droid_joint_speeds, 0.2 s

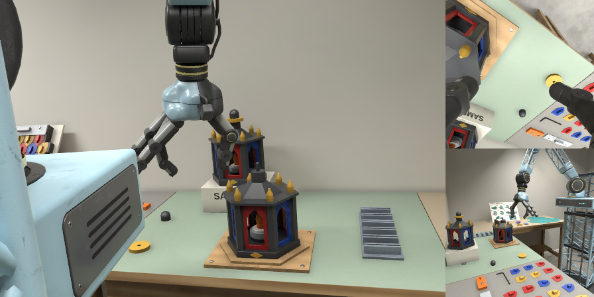R joints 42 31 35 125 -26 21 -102, 616 -79 227, 19 11 -98, -40 92 3, 82, tips 0 -60 176, 30 125 157, 0 45 175, -30 125 157. Torso joints 676. Camera -205 -253 423, 97 13 -20, 12 -99 -8

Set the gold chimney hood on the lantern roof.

[-0.41, 0.14, -0.11, -0.11, -0.18, 0.10, 0.10, 0.56, 0.000, 0.027, 0.001, 0.000, 0.000, 0.000, 0.000, -0.007, -0.013, 0.000, 0.000, 0.000, 0.000]
